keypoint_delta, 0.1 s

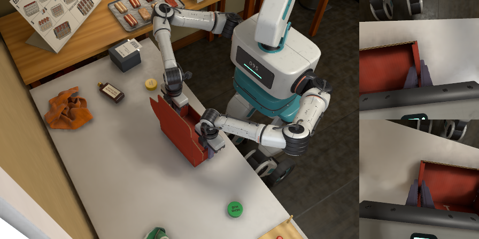R -62 1339 902, 0 100 -1, 61 -1 -80, 8. L 77 1365 718, 2 100 -2, 61 -3 -79, 8. Base. Camera 1388, -3 84 55, 100 3 0

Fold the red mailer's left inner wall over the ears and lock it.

R502500497503500497493500511 L502502499491501510501500497 B500500500
